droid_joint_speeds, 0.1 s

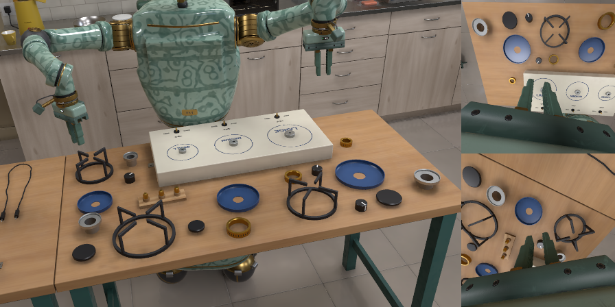R joints 113 51 -107 90 -108 98 -133, 527 -305 214, 6 6 -100, -64 -77 -8, 18. L joints 138 59 -112 80 159 -141 76, 468 440 388, 0 5 -100, 4 -100 -5, 18. Torso joints 353. Base. Camera 1799 192 947, -85 -2 -53, 0 100 -4

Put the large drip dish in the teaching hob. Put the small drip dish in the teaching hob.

[-0.56, 0.07, 0.07, 0.02, -0.09, -0.60, 0.65, 0.84, -0.46, 0.34, 0.24, -0.05, -0.67, 0.26, -0.59, 0.84, -0.001, 0.000, 0.000, 0.00]
